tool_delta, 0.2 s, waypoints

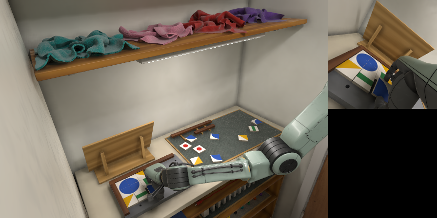R -89 729 627, -10 98 17, -50 -20 84, 27, tips 22 24 129, 22 88 130, 8 54 76, -14 51 68. Camera 769, -3 48 88, 100 6 0

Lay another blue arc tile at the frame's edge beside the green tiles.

R501499510500501500485t501508498i501493498m500500500r500500500
